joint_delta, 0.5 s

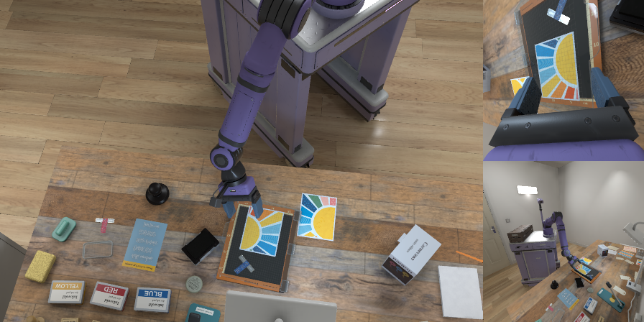R joints 64 65 -7 84 89 36 92, 602 -750 74, 62 -18 -76, -68 -61 -41, 80. Camera 1049 -1027 1417, -39 25 -89, 61 79 -5

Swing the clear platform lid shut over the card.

R511526506480507506488499
